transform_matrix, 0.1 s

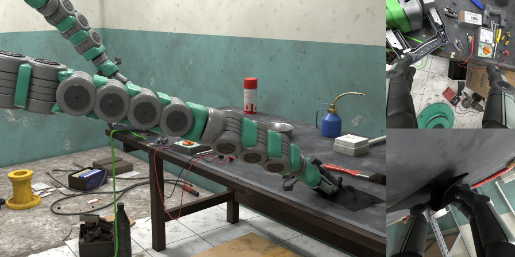R 990 -595 25, 83 -15 -54, 39 84 37, 0, tips 0 -7 147, 12 7 149, -12 2 147. L 807 247 192, 46 -25 -85, 12 -93 34, 126, tips 0 76 145, 12 -74 147, -12 -74 147. Camera -92 -1377 530, 58 77 -25, 80 -61 -1
right matrix: -0.399 0.394 0.828 0.990 0.517 0.842 -0.151 -0.595 -0.757 0.368 -0.540 0.025; gripper: 0.000; thumb: 0.000 -0.007 0.147; index: 0.012 0.007 0.149; middle: -0.012 0.002 0.147
left matrix: 0.878 0.118 0.465 0.807 0.258 -0.933 -0.252 0.247 0.404 0.341 -0.849 0.192; gripper: 0.126; thumb: 0.000 0.076 0.145; index: 0.012 -0.074 0.147; middle: -0.012 -0.074 0.147

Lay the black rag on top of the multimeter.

right matrix: -0.400 0.394 0.828 0.990 0.515 0.843 -0.152 -0.595 -0.758 0.365 -0.540 0.056; thumb: 0.000 0.021 0.129; index: 0.012 -0.019 0.135; middle: -0.012 -0.020 0.135
left matrix: 0.877 0.118 0.465 0.807 0.259 -0.933 -0.252 0.247 0.404 0.341 -0.849 0.192; index: 0.012 -0.075 0.146
